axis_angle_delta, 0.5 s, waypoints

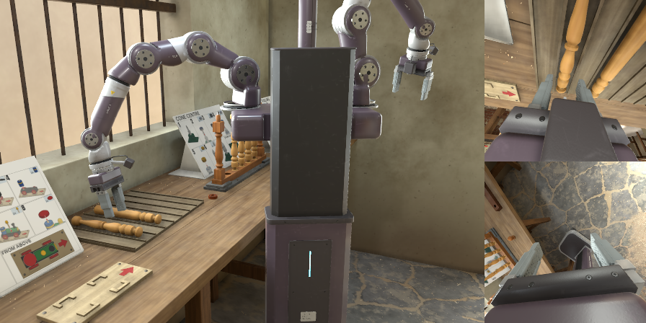R 174 -403 1213, 27 -1 -96, -71 -68 -19, 94. L -101 574 903, -9 -21 -97, 92 -40 1, 47. Base. Camera -1339 220 1378, 97 -2 -26, -3 -100 -1

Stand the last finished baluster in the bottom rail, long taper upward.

right position: 0.0 0.0 0.0; rotation: -0.95 0.27 -0.16 0.1
left position: 0.2 0.1 -5.5; rotation: 0.43 0.36 -0.83 1.0
base: 0.0 0.0 0.0
